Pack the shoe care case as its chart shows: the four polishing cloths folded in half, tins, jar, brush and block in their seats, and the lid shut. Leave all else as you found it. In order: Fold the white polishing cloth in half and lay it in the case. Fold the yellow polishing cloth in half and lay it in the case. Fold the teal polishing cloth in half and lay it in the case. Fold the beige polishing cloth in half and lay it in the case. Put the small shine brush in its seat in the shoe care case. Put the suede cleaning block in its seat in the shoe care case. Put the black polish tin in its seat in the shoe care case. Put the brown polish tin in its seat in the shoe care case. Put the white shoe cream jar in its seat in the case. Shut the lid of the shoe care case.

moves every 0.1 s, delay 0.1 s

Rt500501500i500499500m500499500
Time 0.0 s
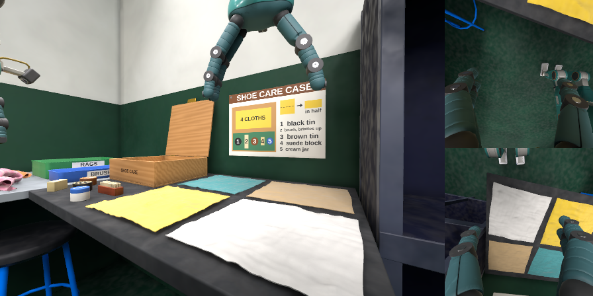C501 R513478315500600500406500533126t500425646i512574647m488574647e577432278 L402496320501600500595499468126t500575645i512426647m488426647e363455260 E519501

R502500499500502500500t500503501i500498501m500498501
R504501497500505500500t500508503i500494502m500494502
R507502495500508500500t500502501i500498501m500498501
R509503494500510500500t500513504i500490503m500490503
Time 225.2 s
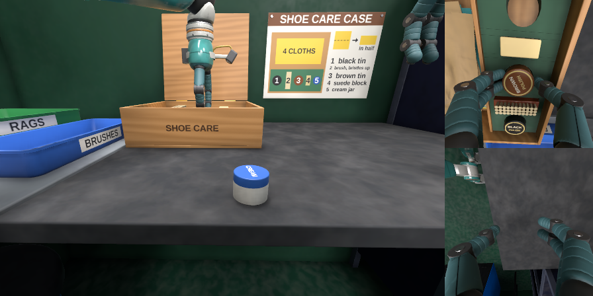C517 R573486313500600500502500600063t500459645i512540647m488540647e626438262 L489510364500600500498500400046t500532645i512469646m488468646e436460311 E500517

Lt500503500i500497500m500497500
L501499500t500503500i500496500m500497500
Lt500503500
hold
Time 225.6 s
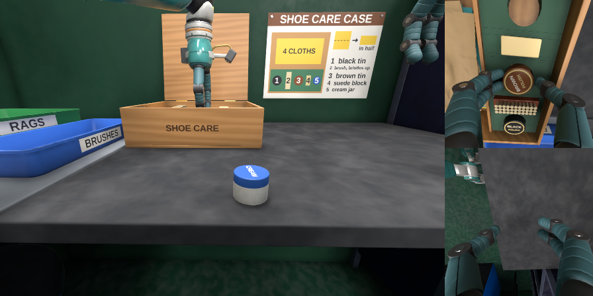C517 R573486313500600500502500600063t500459645i512540647m488540647e626438262 L489510364501600500499500400052t500535645i512466647m488466646e436460311 E500517

hold
L500498500499501501500t500501500i500499500m500499500
L500496500
L500492500
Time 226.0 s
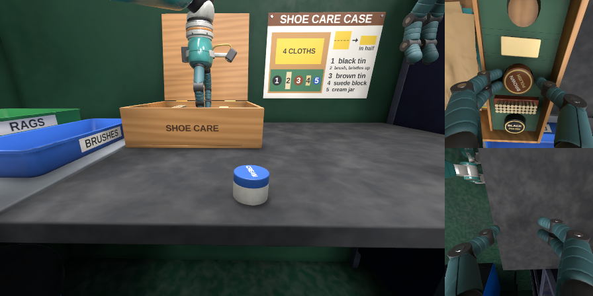C517 R573486313500600500502500600063t500459645i512540647m488540647e626438262 L489509364500600500498500400055t500537645i512465646m488465646e436460311 E500517

L500488500
L500485500
L500485500
L500487500
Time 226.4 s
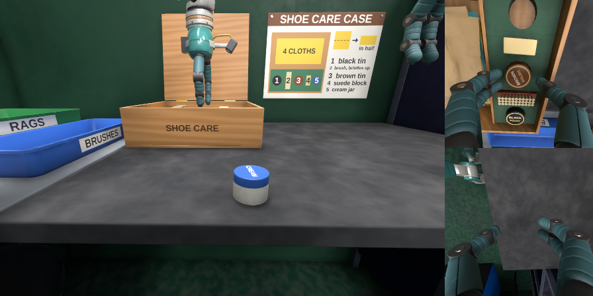C517 R573486313500600500502500600063t500459645i512540647m488540647e626438262 L489504364500600499498499400055t500537645i512464646m488464646e437457310 E500517

L500490500
hold
L500498500
hold
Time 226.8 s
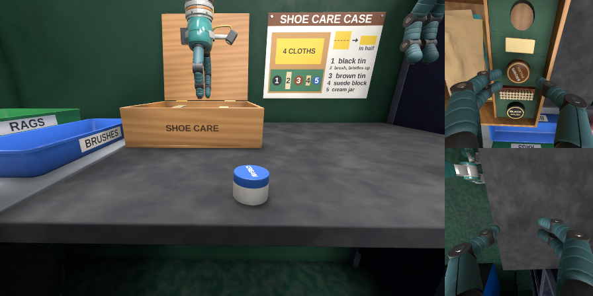C517 R573486313500600500502500600063t500459645i512540647m488540647e626438262 L489500364500600499498499400055t500537645i512464646m488464646e438455310 E500517

hold
R492501498 L499495499502500500500
R484502496 L497489498503500500500t500499500i500501500m500501500
R476503494 L494482498505500500500
R470504493 L493478497506500500500
